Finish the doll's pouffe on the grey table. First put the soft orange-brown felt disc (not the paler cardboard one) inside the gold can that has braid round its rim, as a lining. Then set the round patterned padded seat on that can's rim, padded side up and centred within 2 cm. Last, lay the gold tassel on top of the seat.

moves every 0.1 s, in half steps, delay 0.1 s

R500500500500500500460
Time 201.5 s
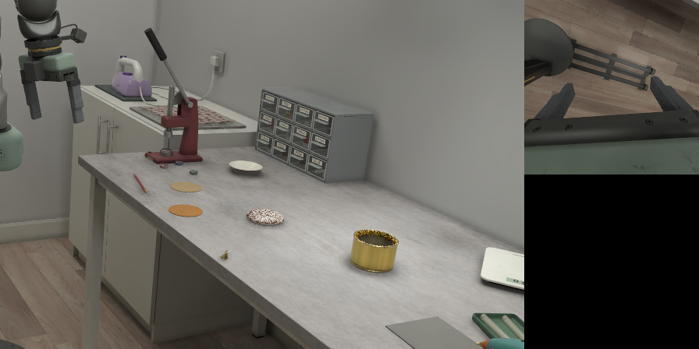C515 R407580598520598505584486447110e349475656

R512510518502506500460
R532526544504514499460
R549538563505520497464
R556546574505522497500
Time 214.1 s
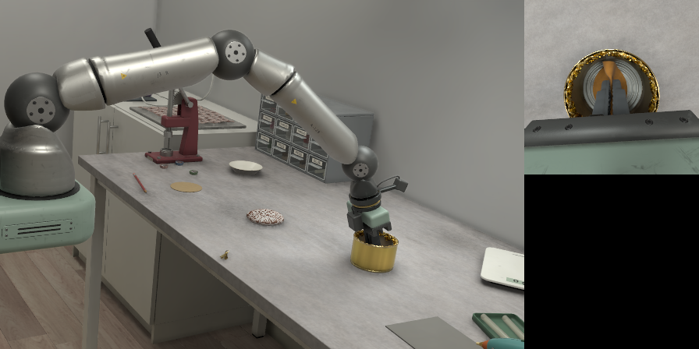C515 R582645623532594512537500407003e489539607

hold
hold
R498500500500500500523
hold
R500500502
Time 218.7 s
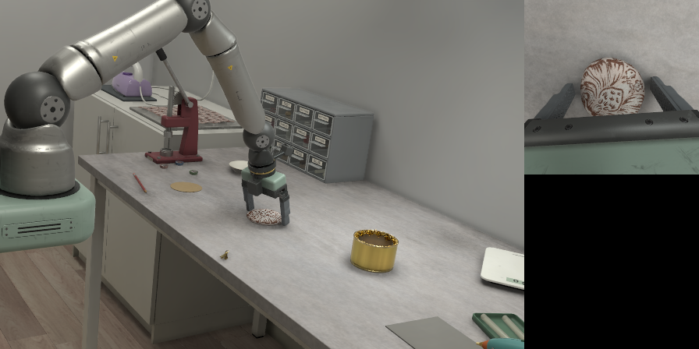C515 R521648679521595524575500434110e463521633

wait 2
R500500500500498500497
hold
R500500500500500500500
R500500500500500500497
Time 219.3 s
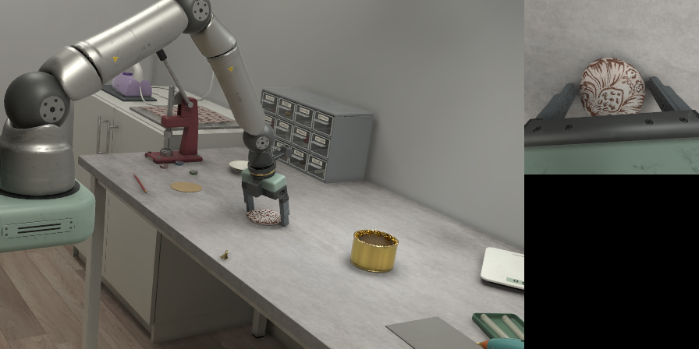C515 R521648679521595524575500434107e464521632

hold
R500500500500500500497
hold
R500500500500500500497
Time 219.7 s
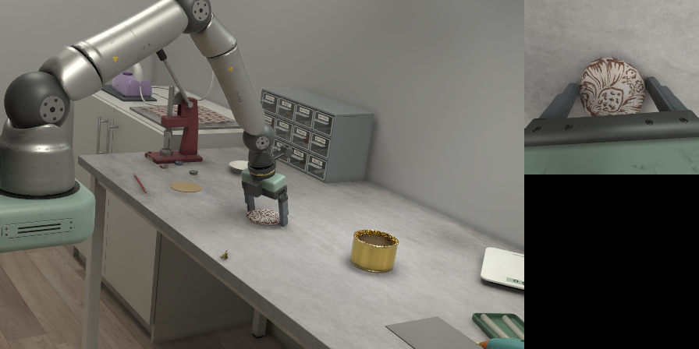C515 R521648679521595524575500434101e464521632

hold
R500500500500500500497
hold
R500500500500500500497
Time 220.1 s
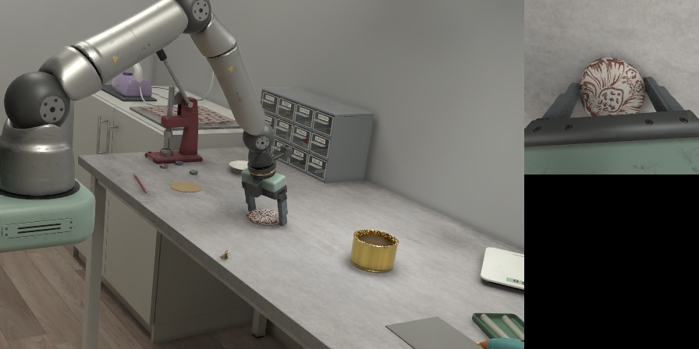C515 R521648679521595524575500434095e464521632

hold
hold
R502488500
R502468498
R506444492e484464483
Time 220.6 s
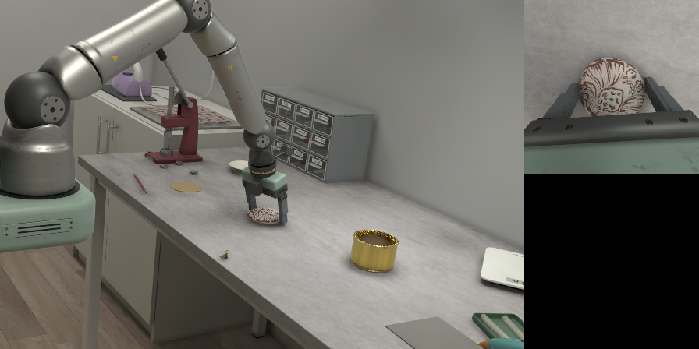C515 R522646679521595524575500434094e463521632

R515424486e482454475
R527420475e485456471
R536432467e495466468
R531458473e503480477
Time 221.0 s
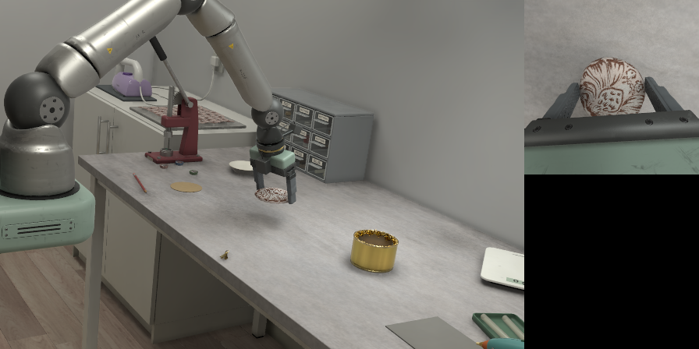C515 R526631675521595524575500434094e460512627

R514484489e502492489
Re502500498
R500500500
hold
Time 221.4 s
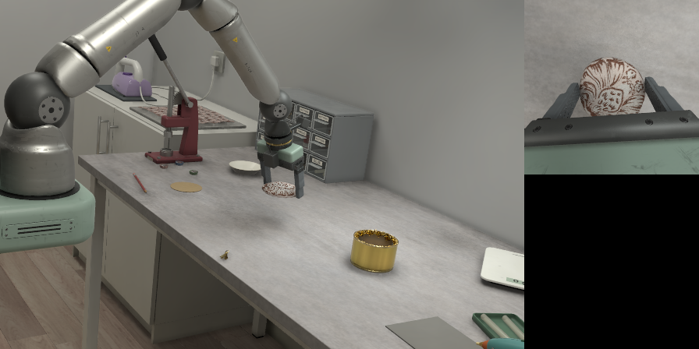C515 R529627672521595524575500434094e460509624

hold
R523500476500508500500
R550498450500516500500
R567496434500518500500
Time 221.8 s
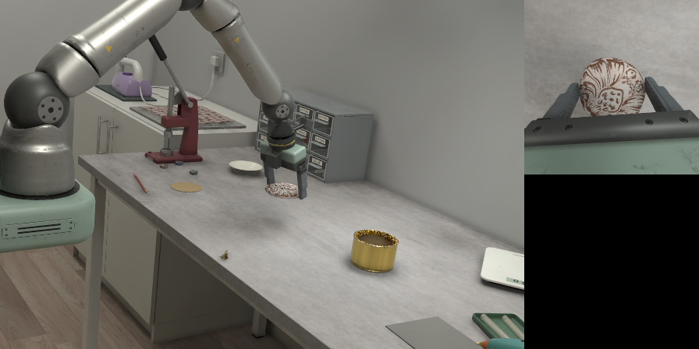C515 R533627668522595523572500431094e461509623

R571496431500516500500
R572496426500516500500
R574496426500518500500
R574496428500518500500
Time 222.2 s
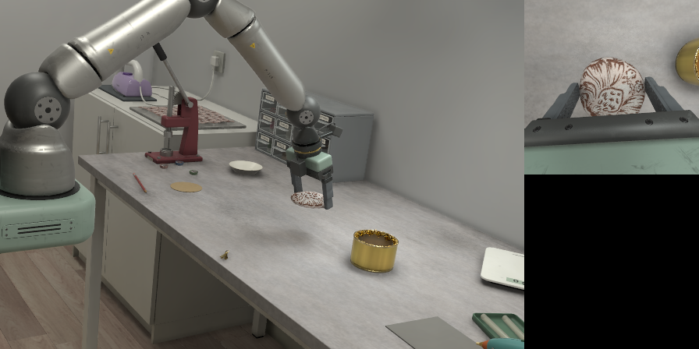C515 R548626653524595520563500422094e467512618

R574496426500516500500e536522469
R573498424500516498500e538524467
R572498426500518498500e537528471
R569500431500518500500
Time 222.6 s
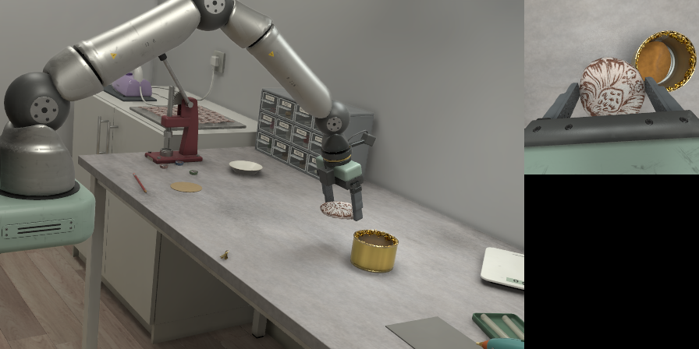C515 R565625636527595517552500415094e475517612

R564502436500516500500
R554504447500516498500
R538504461500516498500
R520502479500510500500
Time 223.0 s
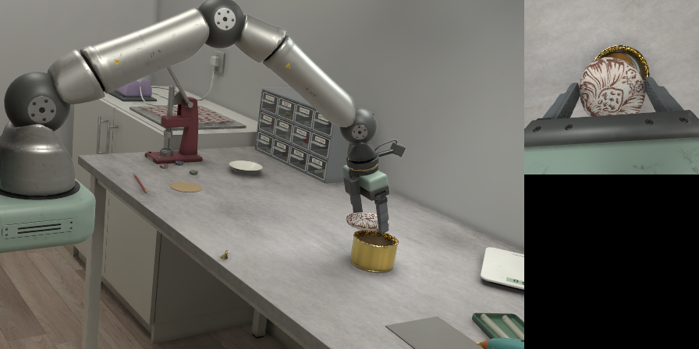C515 R578626623529595513541500409094e482524607

R507500494
hold
hold
R512504506
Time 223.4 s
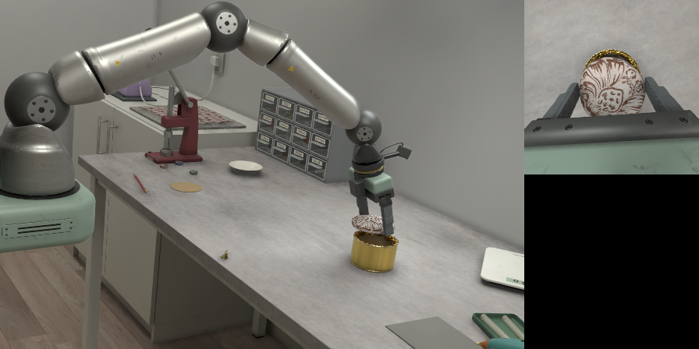C515 R579626622529595512538500408094e484526606

R523508511
R520516508
R509522502
R502522500
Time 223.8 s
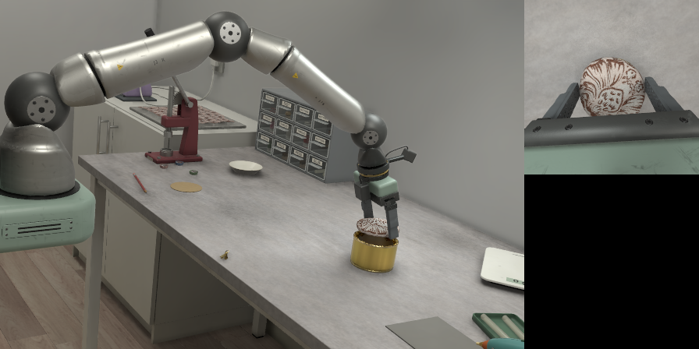C515 R583628623529595512538500408094e486531607

R500520500
R500514500
R500510500
hold
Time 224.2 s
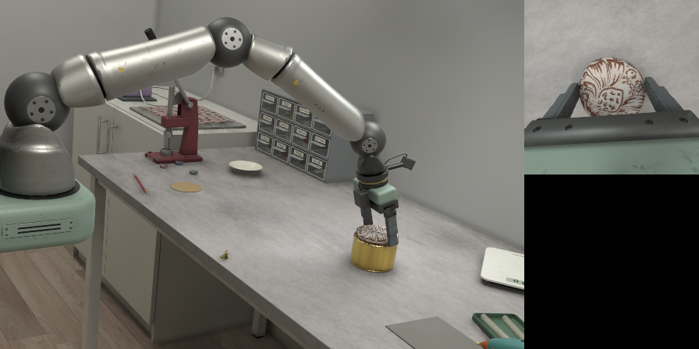C515 R583632623529595512538500408094e487533607

hold
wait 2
R500502500500500500516
hold
hold
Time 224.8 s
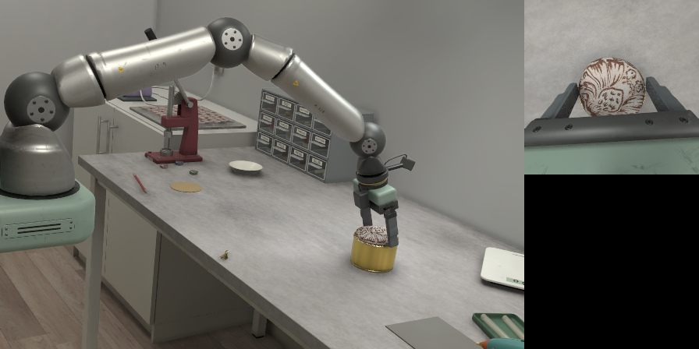C515 R583633623529595512538500408110e487534607

hold
R500480500
R500448500
R477438497500496500500
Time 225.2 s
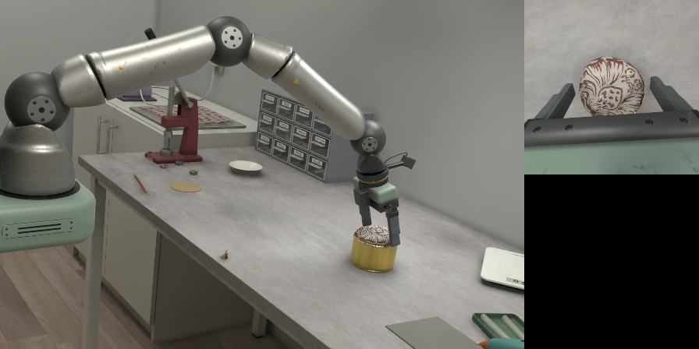C515 R583630623529595512538500408110e486533607

R435462492498486500500
R404486491498480500500
R393498491500478500500
R393506491500476502500
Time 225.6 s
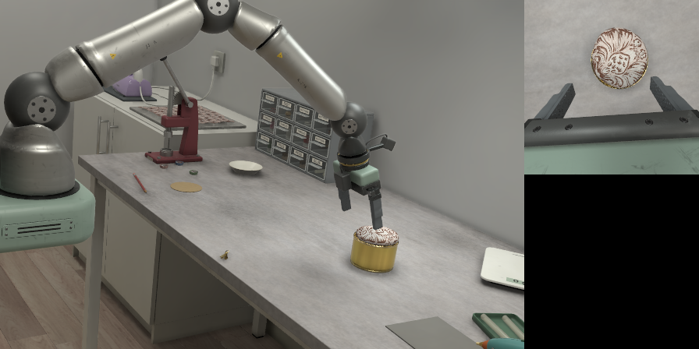C515 R568623621528595515548499412110e479517605

R395510489498476502500
R397512488498478502500e470450458
R395514489500478502500
R397516488500478502500
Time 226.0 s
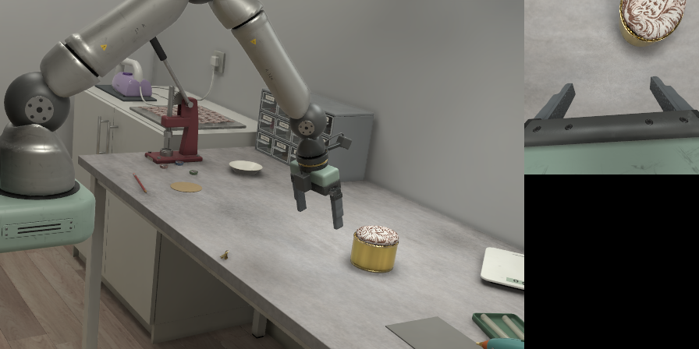C515 R544625619525595519563499422110e471503597

R395518491500478502500
R397520490500478502500
R397522488500478502500
R401524489498476500500
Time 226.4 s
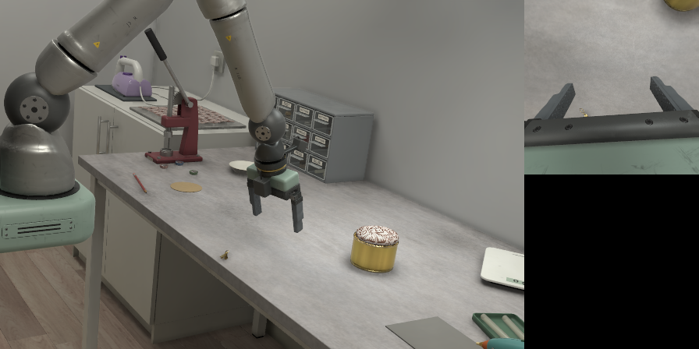C515 R521629617521595523575500434110e466496587

R405526489498476500500
R420526491500478502500
R437524494500478502500
R458518497500484502500
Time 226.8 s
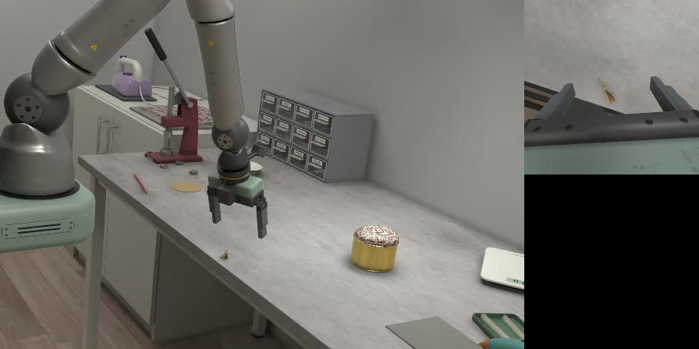C515 R502634614516595526586499448110e465495576

R482508500500492502500
hold
hold
hold
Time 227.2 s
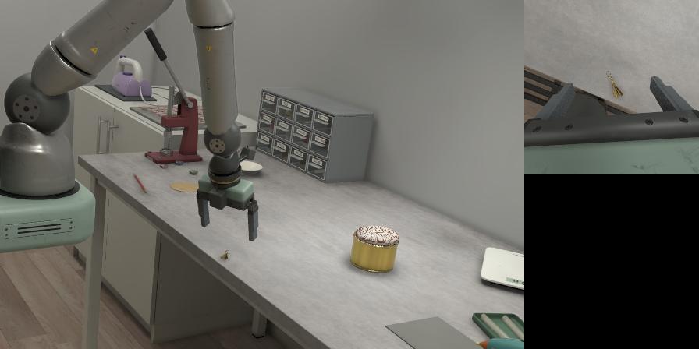C515 R498636614514595526588500453110e467496573

hold
R502500498
hold
hold
hold
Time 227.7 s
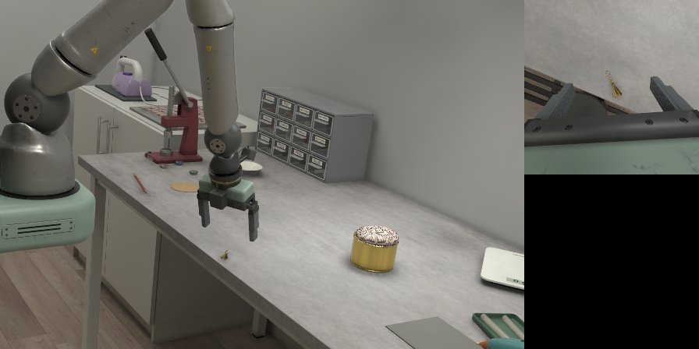C515 R498636614514595526588500453110e467496573

R500518502500494500460
R501534506500490500460
R503540503500488500460
R500534502500488500461
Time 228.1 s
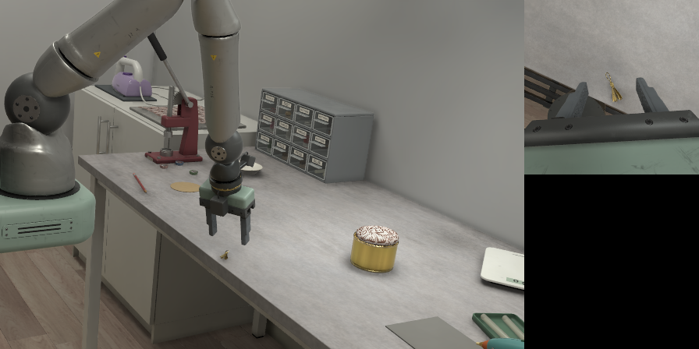C515 R499641615513595527591500458070e470499573

R500530500500492500500
R500526500
R500520500
R500514500
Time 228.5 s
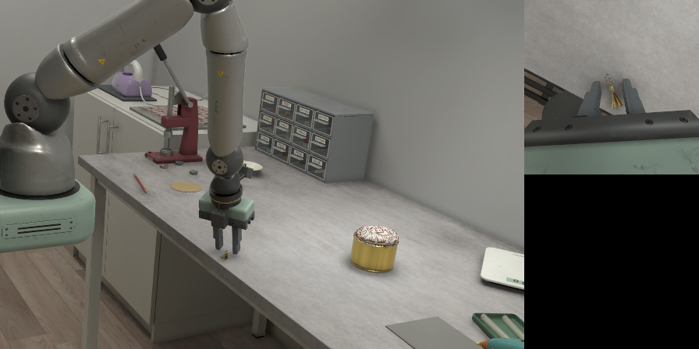C515 R499647615511595528593500462031e476506571

R500508500
hold
hold
R500502500500500500470
hold
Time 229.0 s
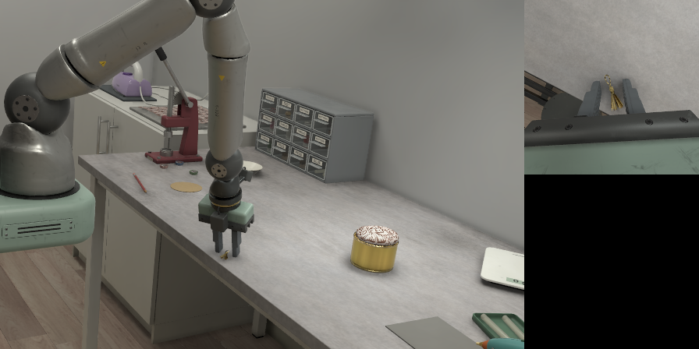C515 R499648615511595528593500462031e478507571

hold
hold
R503492497
R504474499
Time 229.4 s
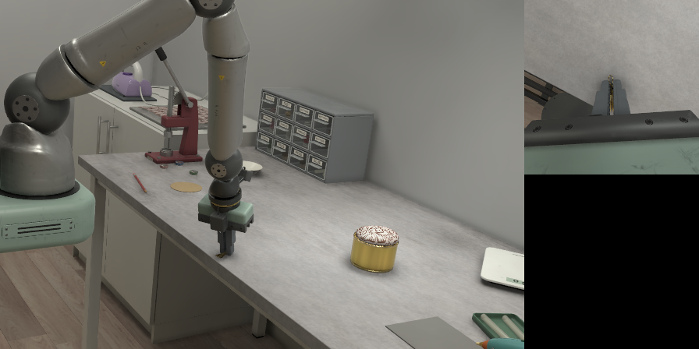C515 R498648615511595528593500462005e478507571

R511452502
R521436503
R536436504
R546448506
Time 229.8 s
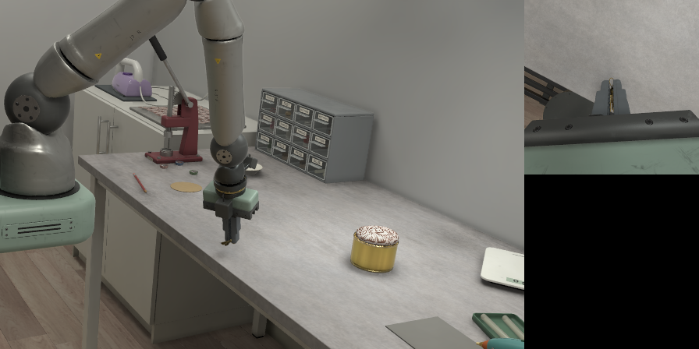C515 R501639615512595528592500462005e470499573

R538466506e484486512
R517486502
R504498499
hold
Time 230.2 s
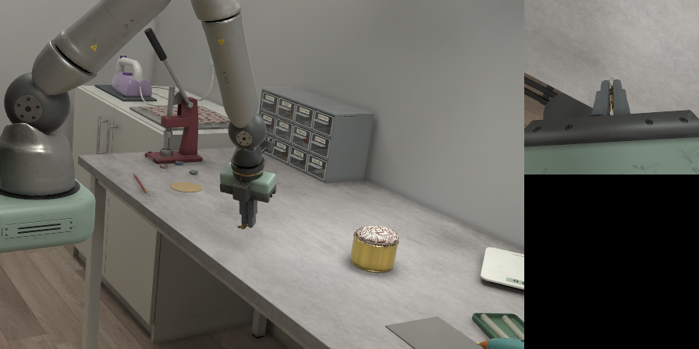C515 R508631616511595528593500462005e466495576

hold
R536490504500512500500
R574480508500526500500
R595476511500530500500
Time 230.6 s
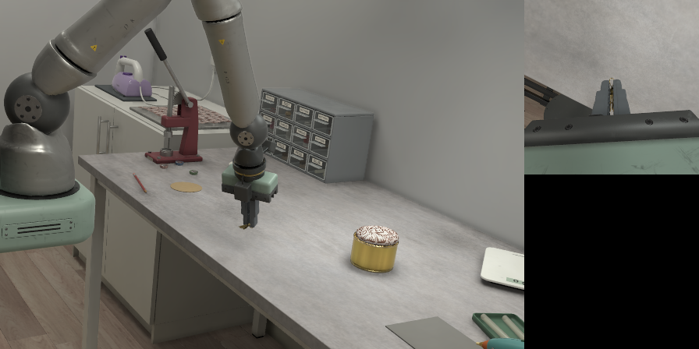C515 R512630616513595527591500459005e466495577

R603478510500530500500
R609480510500530500500
R611482510500528498500
R609484510500528498500
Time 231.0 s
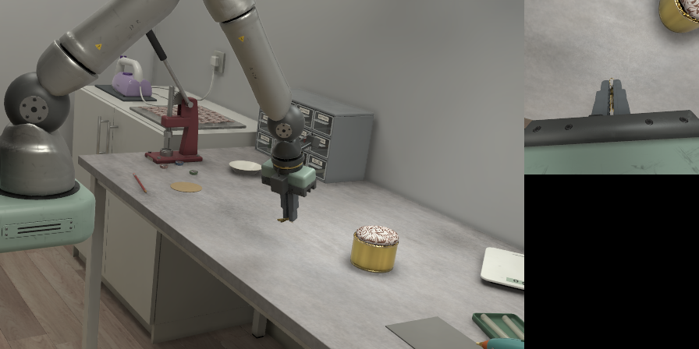C515 R534625618517595524579501439005e469499588

R609486510500530498500e530544540
R609488512500530498500e533552538
R609490510500530498500e537560537
R605492509500530498500
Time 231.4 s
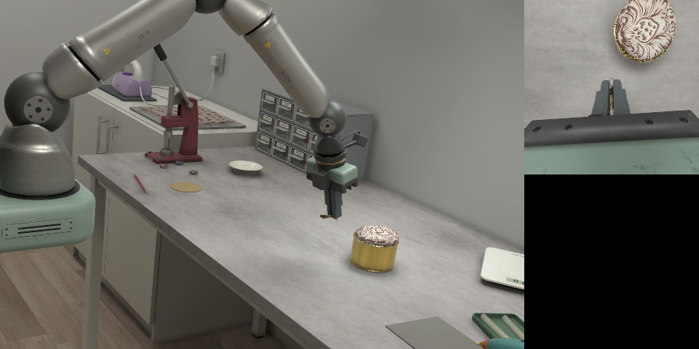C515 R558622621523595519564500423005e476509597

R596496509500530500500
R582500508500528500500
R562502504500526498500
R533502503500516498500
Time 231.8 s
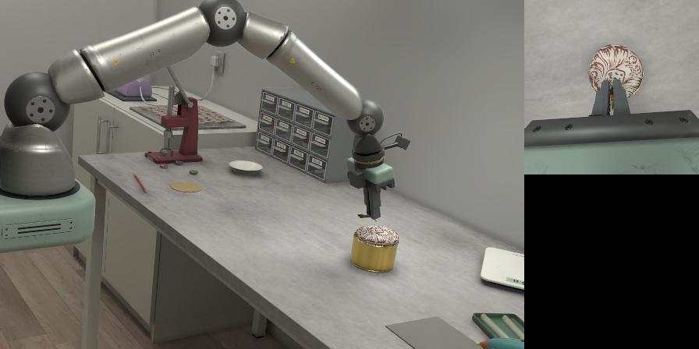C515 R579621623526596513545500411005e484525604

R511500502500506498500
R500500500
hold
R500502500
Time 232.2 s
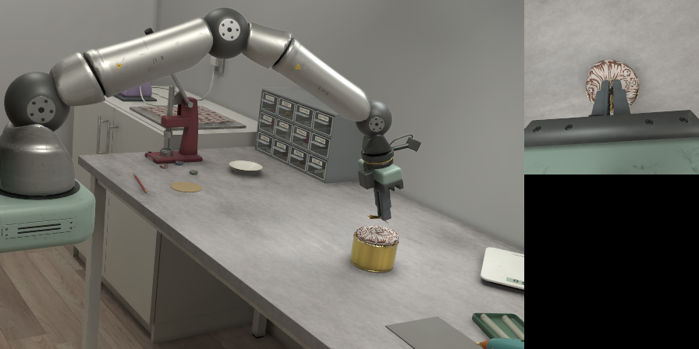C515 R584621623528595511538500407005e485529606

R500510500
R500520500
R500524502
R500520502
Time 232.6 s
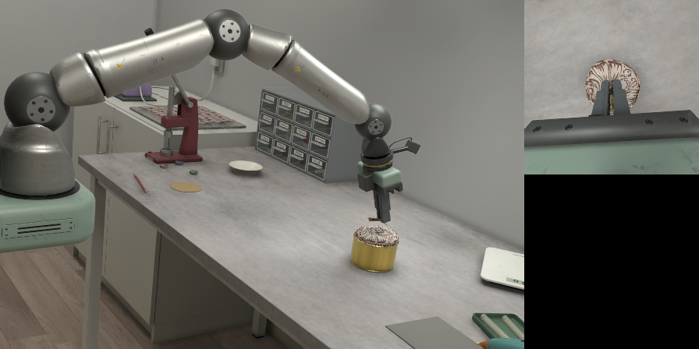C515 R584624623528595511538500407005e486530606

R498516500
R500512500
R500506500
hold
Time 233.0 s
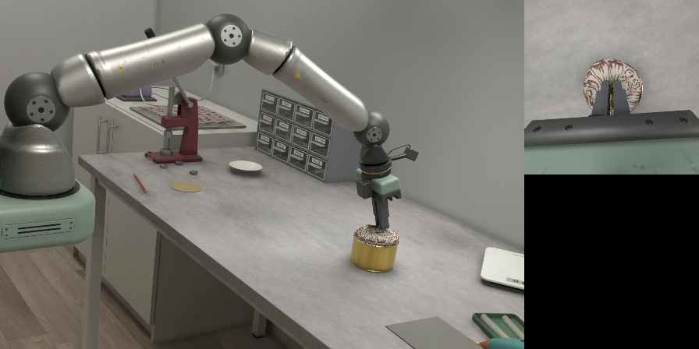C515 R584627624528595511538500407005e486532606

hold
hold
hold
hold
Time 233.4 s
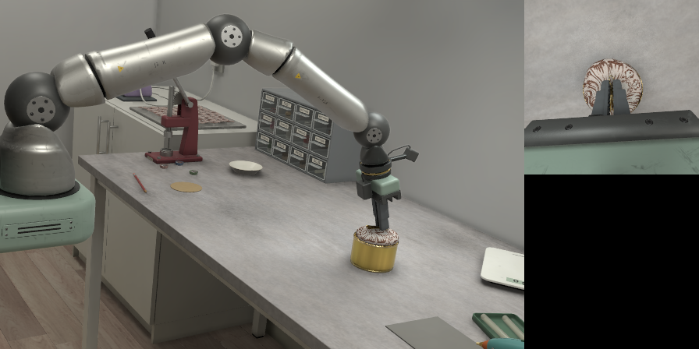C515 R584627624528595511538500407005e486532606

hold
R500498500500500500540
R500498500500500500540
R500498500500500500540
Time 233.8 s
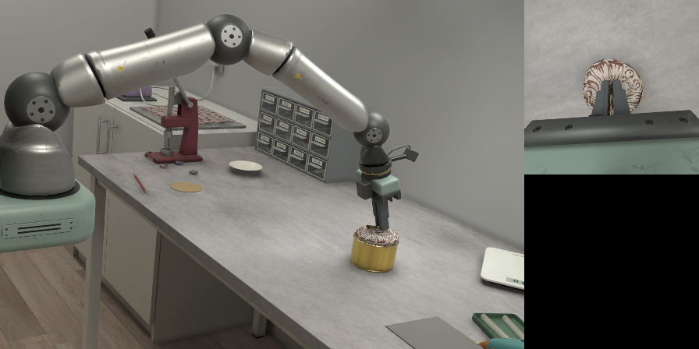C515 R584627624528595511538500407006e486532606

R500494500500500500540
R498476498500500500540
R493456497500500500535
R483434496
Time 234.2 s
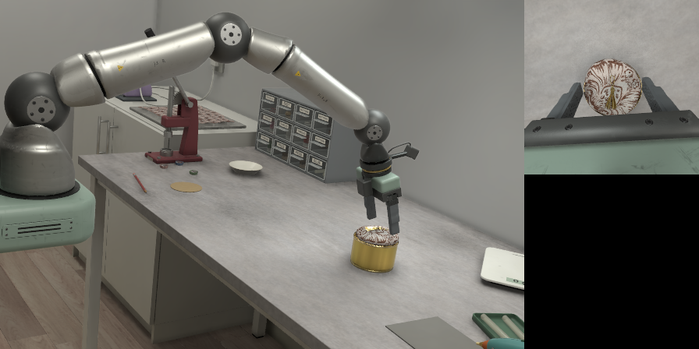C515 R583625624528595511538500407086e486530606

R470422492
R456426487
R452438486
R454454488
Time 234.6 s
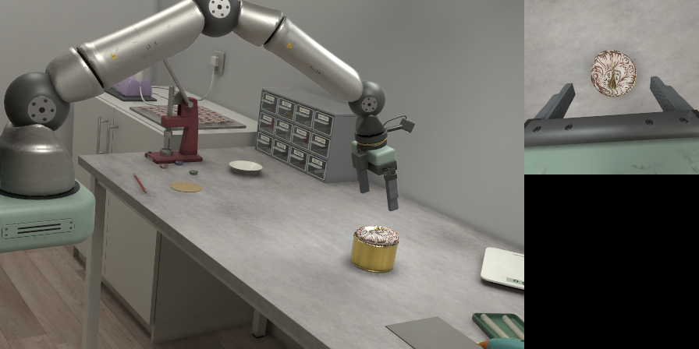C515 R577609622528595511538500407110e478517606

R463468490
R478484495
hold
R500500500
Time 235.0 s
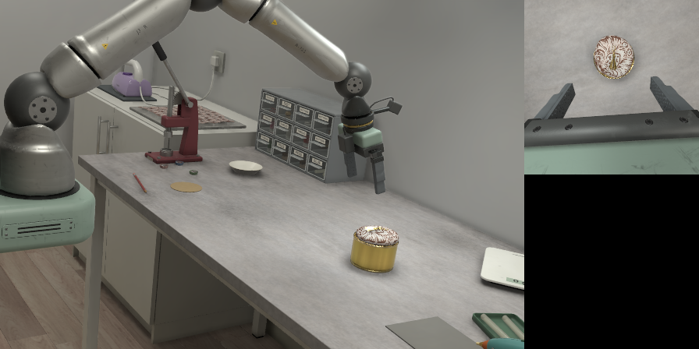C515 R569602620528595511538500407110e471507604

hold
hold
hold
hold
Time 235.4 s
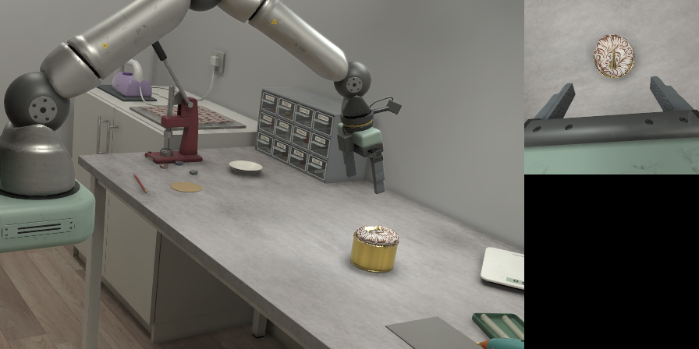C515 R569602620528595511538500407110e471507604

hold
hold
hold
